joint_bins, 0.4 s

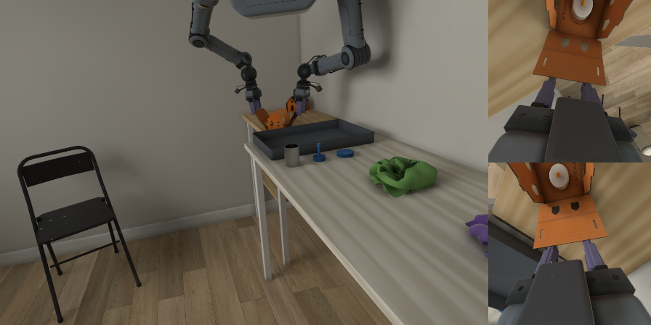R joints -2 12 -25 92 -57 -72 15, 336 -81 91, 5 13 -99, 93 -36 0, 50. L joints 54 30 -94 75 -56 -16 18, 431 161 91, -5 -12 -99, -93 36 0, 50. Torso joints 654. Base. Camera -1348 -54 442, 93 17 -34, 14 -98 -10

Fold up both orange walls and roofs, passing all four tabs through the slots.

136 113 124 124 127 119 131 137 127 124 134 144 120 123 145 137 128 128 128 128
